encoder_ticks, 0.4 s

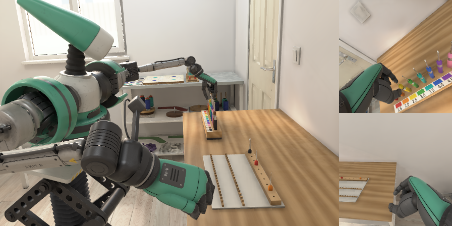R joints -32 87 51 98 118 -57 13, 512 -387 210, 1 60 -80, 100 -3 -1, 13, tips 15 27 124, 15 67 126, 6 44 74, -10 41 66, -21 39 60. L joints 100 99 -86 70 100 -59 -19, 424 702 142, 0 0 -100, -98 -21 0, 8, tips 15 -31 124, 16 -63 126, 6 -44 74, -10 -41 66, -21 -39 59. Torso joints 201. Base. Camera 603 -880 522, -24 93 -28, 97 24 -5
1679,3036,2633,3160,3385,1401,2202,13,15,27,124,15,67,126,6,44,74,-10,41,66,-21,39,60,3190,3172,1067,2850,3188,1382,1831,8,15,-31,124,16,-63,126,6,-44,74,-10,-41,66,-21,-39,59,201,0,0,2048

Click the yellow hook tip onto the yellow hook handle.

1679,3036,2632,3160,3385,1401,2202,13,15,27,124,15,66,125,6,44,74,-10,41,66,-21,39,60,3183,3182,1063,2876,3183,1395,1849,8,15,-31,124,16,-64,126,6,-44,74,-10,-40,66,-21,-39,59,201,0,0,2048
